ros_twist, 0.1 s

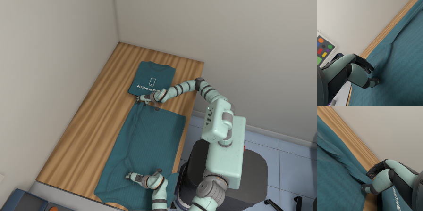R 621 -253 825, 29 0 -96, 96 0 29, 26, tips 12 20 105, 18 58 105, 3 58 105. L 500 237 827, 33 -1 -95, -95 0 -33, 25, tips 12 -21 105, 18 -58 105, 4 -58 105. Base. Camera 326 529 2061, 12 -54 -83, -96 -29 5

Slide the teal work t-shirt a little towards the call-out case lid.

right_twist: {linear: {x: -0.052, y: -0.001, z: -0.001}, angular: {x: 0.00, y: 0.58, z: 0.00}}
right_gripper: {position: 0.026}
right_thumb: {thumb_x: 0.000, thumb_y: 0.000, thumb_z: 0.000}
right_index: {index_x: 0.000, index_y: 0.000, index_z: 0.000}
right_middle: {middle_x: 0.000, middle_y: 0.000, middle_z: 0.000}
left_twist: {linear: {x: -0.041, y: -0.022, z: -0.002}, angular: {x: 0.00, y: 0.65, z: 0.00}}
left_gripper: {position: 0.025}
left_thumb: {thumb_x: 0.000, thumb_y: 0.000, thumb_z: 0.000}
left_index: {index_x: 0.000, index_y: 0.000, index_z: 0.000}
left_middle: {middle_x: 0.000, middle_y: 0.000, middle_z: 0.000}
cmd_vel: {linear: {x: 0.000, y: 0.000}, angular: {z: 0.00}}
